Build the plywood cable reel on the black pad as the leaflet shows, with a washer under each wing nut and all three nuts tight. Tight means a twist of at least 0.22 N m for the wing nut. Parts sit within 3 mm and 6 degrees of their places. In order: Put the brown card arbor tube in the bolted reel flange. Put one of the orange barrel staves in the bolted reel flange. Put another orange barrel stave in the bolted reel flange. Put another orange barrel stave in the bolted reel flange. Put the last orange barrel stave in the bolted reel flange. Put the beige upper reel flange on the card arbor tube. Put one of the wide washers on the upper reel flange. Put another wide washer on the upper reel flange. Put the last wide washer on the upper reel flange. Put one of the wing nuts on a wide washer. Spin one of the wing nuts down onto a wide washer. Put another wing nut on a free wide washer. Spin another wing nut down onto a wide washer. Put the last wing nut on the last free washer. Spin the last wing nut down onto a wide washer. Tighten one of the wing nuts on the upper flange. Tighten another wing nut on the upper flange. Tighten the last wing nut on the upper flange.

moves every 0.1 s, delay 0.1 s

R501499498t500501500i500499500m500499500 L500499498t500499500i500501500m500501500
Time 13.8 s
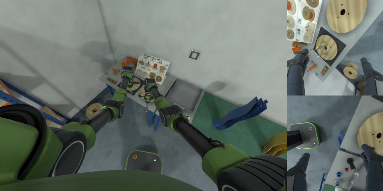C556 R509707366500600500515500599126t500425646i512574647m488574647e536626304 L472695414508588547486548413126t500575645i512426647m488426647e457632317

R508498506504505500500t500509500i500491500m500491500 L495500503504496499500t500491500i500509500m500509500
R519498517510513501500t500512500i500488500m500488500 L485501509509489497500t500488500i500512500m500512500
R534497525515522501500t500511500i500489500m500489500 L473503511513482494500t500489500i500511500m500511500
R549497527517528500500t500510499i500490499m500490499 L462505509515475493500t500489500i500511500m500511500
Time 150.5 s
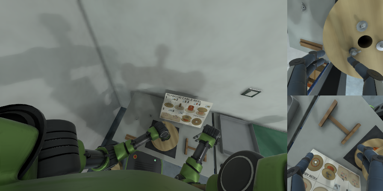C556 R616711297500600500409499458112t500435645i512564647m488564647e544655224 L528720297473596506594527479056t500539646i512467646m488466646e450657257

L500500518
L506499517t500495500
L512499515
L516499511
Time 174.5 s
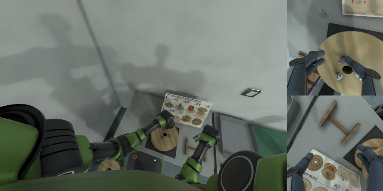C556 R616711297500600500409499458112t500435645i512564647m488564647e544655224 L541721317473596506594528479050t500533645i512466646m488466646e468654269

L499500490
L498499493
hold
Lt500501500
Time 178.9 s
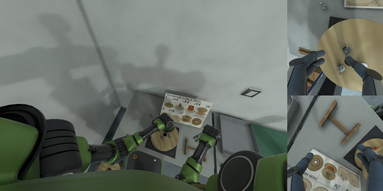C556 R616711297500600500409500458112t500435645i512564647m488564647e544655224 L539719311473596506594528479051t500534645i512466646m488466646e464655266

L509492504t500499500
Lt500502500
L503497501
Lt500502500
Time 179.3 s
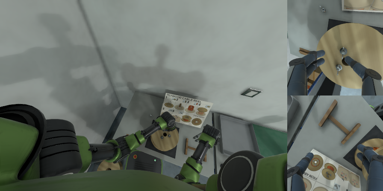C556 R616711297500600500409499458112t500435645i512564647m488564647e544655224 L541717312473596506594528479050t500533645i512466646m488466646e466654267

hold
hold
L496498506501497498500t500495500i500506500m500506500
L492498516502492497500t500489500i500512500m500512500
L484501531503484494500t500489500
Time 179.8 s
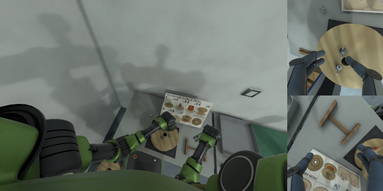C556 R616711297500600500409499458112t500435645i512564647m488564647e544655224 L542717313473596506594527480050t500534645i512467646m488467646e466654267

L477506546504477491500t500499500i500501500m500501500
L470511559504470489500t500496499i500503499m500503499
L466513567504466487500t500499500i500501500m500501500
L464515571503464487500t500496500i500504500m500504500
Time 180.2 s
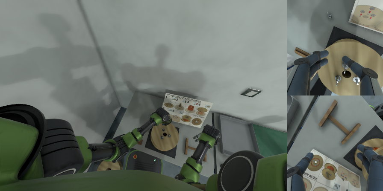C556 R616711297500600500409499458112t500435645i512564647m488564647e544655224 L535719329482598503598518507033t500525645i512476646m488475646e462655269

L464517571502463487500t500495499i500505499m500505499
L466528567501465488500t500499501i500502501m500502501
L470540559501469490500t500499500i500501500m500501500
L479552542501478493500t500497500i500502500m500502500
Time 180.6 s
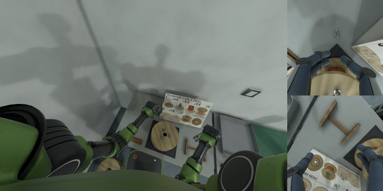C556 R616711297500600500409499458112t500435645i512564647m488564647e544655224 L524726351495600500589504545025t500522645i512479646m488479646e461654276

L487557524t500499500i500501500m500501500
L494551510t500497499i500503499m500503499
L497538503501498499500t500501501i500500501m500500501
L499523499
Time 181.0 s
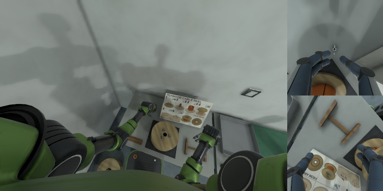C556 R616711297500600500409500458112t500435645i512564647m488564647e544655224 L521741359500600499582501557022t500520645i512481646m488480646e464651282

Li500499501m500499501
L499503499
hold
L499500499
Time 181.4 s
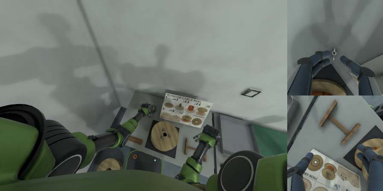C556 R616711297500600500409500458112t500435645i512564647m488564647e544655224 L520747359500600500581500558024t500521646i512480647m488480647e465650285

hold
hold
L500505499500499500500
L500511499
L500515499
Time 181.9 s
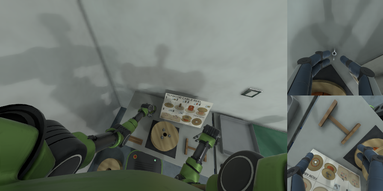C556 R616711297500600500409500458112t500435645i512564647m488564647e544655224 L520748359500600500581500558024t500521646i512480647m488480647e465650285

L500515499501499500500
L500514500
L499513499
hold
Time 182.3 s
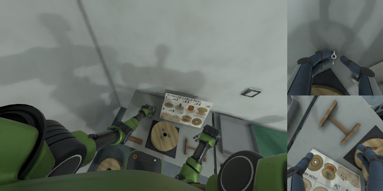C556 R616711297500600500409500458112t500435645i512564647m488564647e544655224 L520753359500600500581500559024t500521646i512480647m488480647e468648288

L499504499
hold
hold
hold
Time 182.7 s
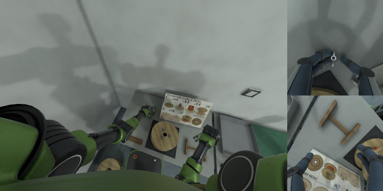C556 R616711297500600500409500458112t500435645i512564647m488564647e544655224 L521755360500600500581500559024t500521646i512480647m488480647e469647290

hold
Lt500494500i500506500m500506500
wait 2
Lt500494500i500506500m500506500
Lt500495500i500506500m500506500
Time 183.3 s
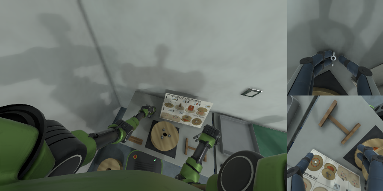C556 R616711297500600500409499458112t500435645i512564647m488564647e544655224 L521755360500600501581499559014t500516646i512485647m488485647e469647290

Lt500494500i500506500m500506500
Lt500499500i500503500m500503500
Lt500496498i500503498m500503498
Lt500493496i500505497m500505497
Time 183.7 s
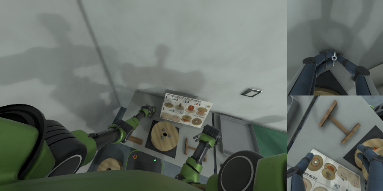C556 R616711297500600500409500458112t500435645i512564647m488564647e544655224 L521755360500600501581499559007t500513646i512489648m488489647e469647290

Lt500490496i500506497m500506497
L499495499
L499484499
L500467499t500492497i500506498
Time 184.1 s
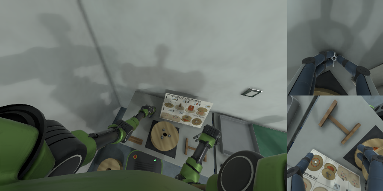C556 R616711297500600500409499458112t500435645i512564647m488564647e544655224 L520755359500600500581500559005t500512645i512489646m488489646e469647290

L499449499
L499433499
L498422499
L501418493500502500500
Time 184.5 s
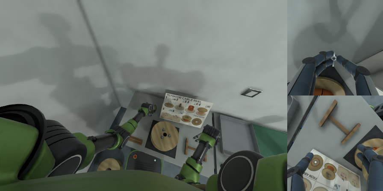C556 R616711297500600500409499458112t500435645i512564647m488564647e544655224 L521741360501600501581499559005t500512645i512489647m488489646e464652281

L507419484500507500500
L517434468500515501500
L528455452499525501500
L536476438499532501500
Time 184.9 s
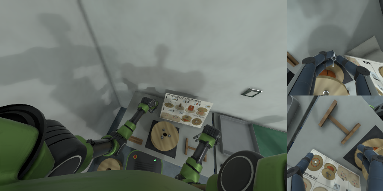C556 R616711297500600500409499458112t500435645i512564647m488564647e544655224 L523716356501600501584499554005t500512645i512489647m488489646e460654274

L541489431499536500500
L543496428499537500500
L543499427499537500500
L543500427499538500500
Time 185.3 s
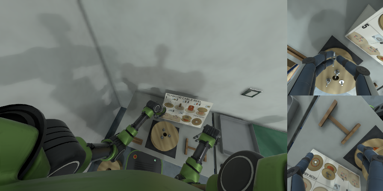C556 R616711297500600500409500458112t500435645i512564647m488564647e544655224 L535710336500600501598500520005t500512645i512489647m488489646e459655268

L544500427499538500500
L541504432499536499500
L537512439499532499500
L528519452499524499500
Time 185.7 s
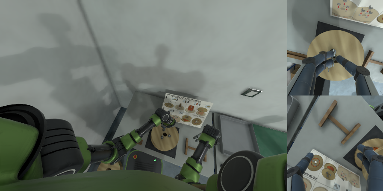C556 R616711297500600500409500458112t500435645i512564647m488564647e544655224 L550711311500600501597501475005t500512645i512489647m488489646e463655266

L517522469499516499500
L508519484
L503512493
hold
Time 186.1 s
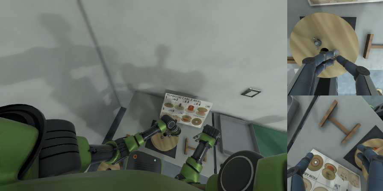C556 R616711297500600500409499458112t500435645i512564647m488564647e544655224 L556717301500600501591500459005t500512645i512489647m488489646e465655266

hold
hold
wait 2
L499500499
L498502499
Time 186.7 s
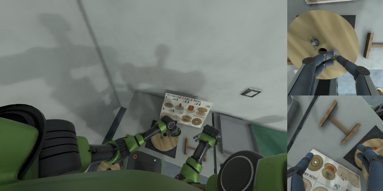C556 R616711297500600500409499458112t500435645i512564647m488564647e544655224 L556718301500600500591500458005t500512645i512489647m488489646e465655266

L498504499
L498506499
L499506499t500493497i500507497
L499506499
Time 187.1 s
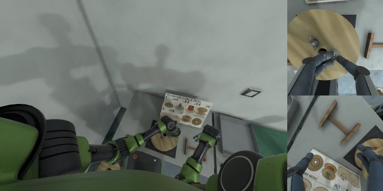C556 R616711297500600500409499458112t500435645i512564647m488564647e544655224 L556720301500600500591500458005t500512645i512489647m488489646e465655266

L499505499
L499505499
L499506499
L499506499
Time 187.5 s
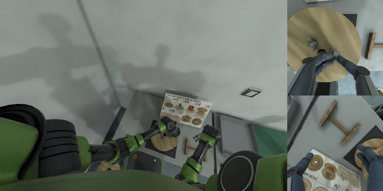C556 R616711297500600500409499458112t500435645i512564647m488564647e544655224 L556722301500600500591500458005t500512645i512490646m488489646e465655266

L499506499
L499505499
hold
hold
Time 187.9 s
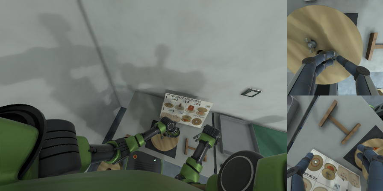C556 R616711297500600500409499458112t500435645i512564647m488564647e544655224 L556724301500600500591500458005t500512645i512490646m488489646e466655266

hold
L497498500502500503500t500494498i500505498m500505498
L496496500503500507500t500498499i500502499m500502499
L495494501505500510500t500501500i500499500m500499500
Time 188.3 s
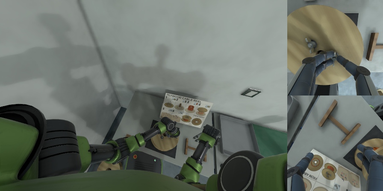C556 R616711297500600500409499458112t500435645i512564647m488564647e544655224 L556724301499600501591501458006t500513645i512490646m488490646e466655266

L494492502505500511500t500501499i500497500m500497500
L493492502505500512500t500501499i500495500m500495500
L493492502505500512500t500501499i500494500m500494500
L493493501505500512500t500509499i500487500m500488500
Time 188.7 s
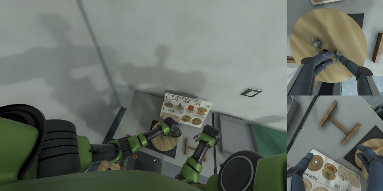C556 R616711297500600500409499458112t500435645i512564647m488564647e544655224 L554722301487599506590514458014t500518646i512487646m488487646e468654266

L493494501505500511500t500520499i500481501m500481501
L493496499504500508500t500522499i500483501m500483501
L493497496t500515499
L491498493t500503500m500495500
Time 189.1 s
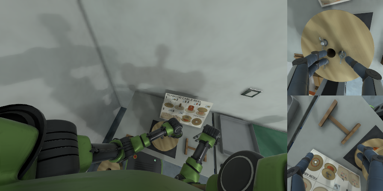C556 R616711297500600500409499458112t500435645i512564647m488564647e544655224 L552720302476596511588526459050t500537645i512470647m488469647e472653267

L488499491t500497501
L485499493t500496501
L483499496
L483499501
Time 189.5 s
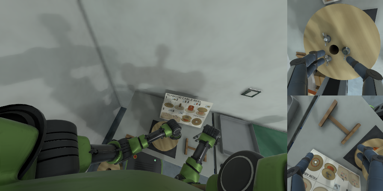C556 R616711297500600500409499458112t500435645i512564647m488564647e544655224 L549720300475596512587527460052t500536645i512467647m488467647e469654265

L483500506t500498500
L485500511
L488500515t500496500
L494500517
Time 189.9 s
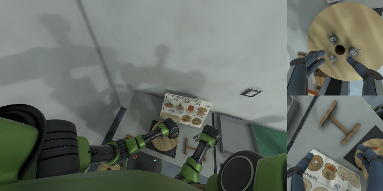C556 R616712297500600500409499458112t500435645i512564647m488564647e544655224 L544720302475596511587527460054t500538646i512467647m488466647e465655264

L500500518t500495500
L506499516
L511499514t500497499
L515499510
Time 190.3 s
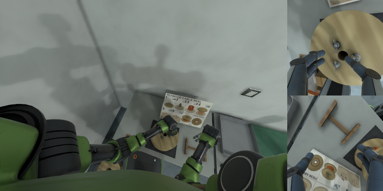C556 R616711298500600500409500458112t500435645i512564647m488564647e544655224 L544720307475596511587527459049t500533646i512467647m488466647e467654266

L517500505
L518500498t500503500
L517500493
L513500488t500505501
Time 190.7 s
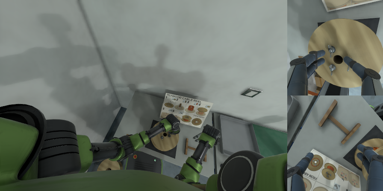C556 R616711297500600500409500458112t500435645i512564647m488564647e544655224 L550720308475596511587527459046t500530644i512467647m488466647e472653269

L510500484t500506501
L504500481t500507501
L499500481t500507501
L492500482t500506501
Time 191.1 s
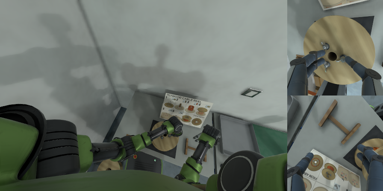C556 R616711297500600500409499458112t500435645i512564647m488564647e544655224 L553720304475596512587527460050t500534645i512467647m488466647e474652268

L488500484
L483500488
L481500493
L481500499t500498500
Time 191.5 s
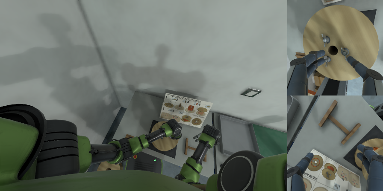C556 R616711297500600500409499458112t500435645i512564647m488564647e544655224 L549720300475596512587527460056t500540646i512467647m488466647e470654265

L482500504
L485500510t500495500
L488500513t500494499
L492500516t500493499
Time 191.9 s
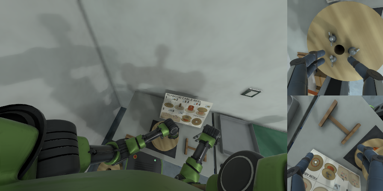C556 R616711297500600500409499458112t500435645i512564647m488564647e544655224 L545720302476596511587527460056t500540646i512467647m488466647e465655264

L497499518t500493499
L504499518t500494499
L509499515
L514499511
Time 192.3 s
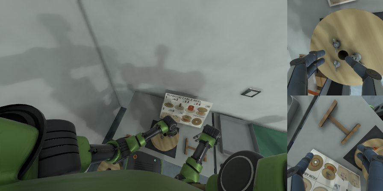C556 R616711298500600500409500458112t500435645i512564647m488564647e544655225 L544721307475596511587527459049t500533645i512467647m488466647e467654266

L517499507
L519499501t500501501
L518499496t500503501
L515500490t500505501
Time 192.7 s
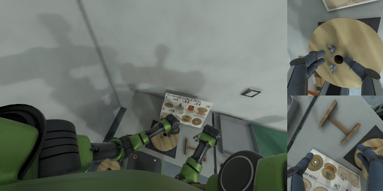C556 R616711297500600500409500458112t500435645i512564647m488564647e544655224 L549720309475596511587527459045t500529645i512467647m488466647e471653268

L512500486t500507501
L507500482t500508501
L502500481t500508501
L495500481t500507501
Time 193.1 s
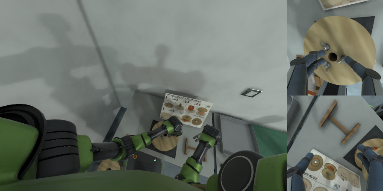C556 R616711297500600500409499458112t500435645i512564647m488564647e544655224 L553720305475596512587527460050t500533645i512467647m488466647e474652268

L490499482
L485499486t500503500
L482500491
L481500497t500499500
